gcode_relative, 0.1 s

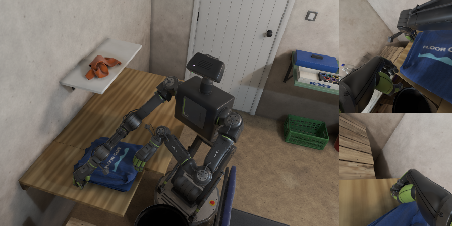R 721 -206 33, 17 -5 -98, 96 -21 18, 0, tips 13 40 124, 22 49 125, 4 49 125, -12 50 121, -27 52 109. L 453 -42 139, 17 -1 -99, -98 7 -17, 32, tips 15 -23 125, 21 -71 125, 4 -71 125, -13 -71 122, -28 -73 109. Base. Camera 1083 674 1327, -58 -50 -65, -70 71 7

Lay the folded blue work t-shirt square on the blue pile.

T1 G91 G1 X-0.7 Y-2.6 Z0.4
T1 M100 (index) -0.4 -3.0 -1.0
T2 G91 G1 X0.0 Y-0.3 Z0.0 A0.0 B0.0 C0.0 S32.9
